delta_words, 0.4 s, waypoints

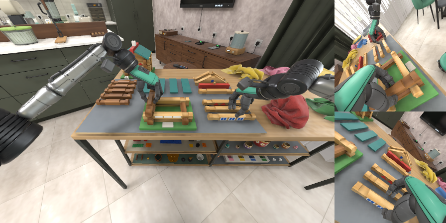R 280 309 341, -1 100 0, 0 0 100, 32, tips 15 23 125, 24 70 125, 6 70 125, -10 40 66, -21 39 59. L -68 279 373, 0 100 -1, -100 0 0, 20, tips 15 -28 124, 24 -63 125, 6 -63 126, -10 -43 56, -22 -42 51. Base. Head 0 29. Camera 377, 0 68 73, 100 0 0

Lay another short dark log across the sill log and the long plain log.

R right 0t500500500i500501500m500500500r500500500l499500500 L right 2 down 9 tipleft 2 close 15t501489497i499506498m500506498r500500500l500500500 B500500500 E499500
